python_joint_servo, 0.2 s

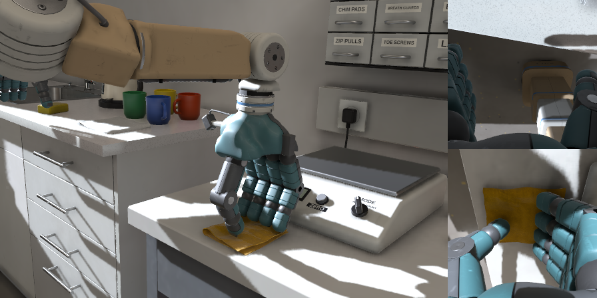R joints 28 46 52 -138 88 173, 516 -601 886, 1 1 -100, 98 -20 1, 37, tips 0 -33 181, 43 30 184, 14 30 184, -14 30 184, -43 30 184. L joints 50 14 60 16 -108 98, 653 241 997, 0 0 -100, 0 -100 0, 156, tips 0 97 180, 43 -93 183, 14 -93 183, -14 -93 183, -43 -93 183. Torso joints 642. Camera -77 -928 1172, 81 53 -24, 55 -84 3
right.servo_j([0.487, 0.796, 0.905, -2.405, 1.536, 3.023])
right.gripper.move(0.037)
right.move_thumb(0.000, -0.033, 0.181)
right.move_index(0.043, 0.030, 0.184)
right.move_middle(0.014, 0.030, 0.184)
right.move_ring(-0.014, 0.030, 0.184)
right.move_little(-0.043, 0.030, 0.184)
left.servo_j([0.877, 0.239, 1.043, 0.274, -1.887, 1.709])
left.gripper.move(0.156)
left.move_thumb(0.000, 0.097, 0.180)
left.move_index(0.043, -0.093, 0.183)
left.move_middle(0.014, -0.093, 0.183)
left.move_ring(-0.014, -0.093, 0.183)
left.move_little(-0.043, -0.093, 0.183)
torso.move(0.642)

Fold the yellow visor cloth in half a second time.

right.servo_j([0.489, 0.785, 0.878, -2.414, 1.511, 3.009])
right.gripper.move(0.036)
right.move_index(0.043, 0.029, 0.184)
right.move_middle(0.014, 0.029, 0.184)
right.move_ring(-0.014, 0.029, 0.184)
right.move_little(-0.043, 0.029, 0.184)
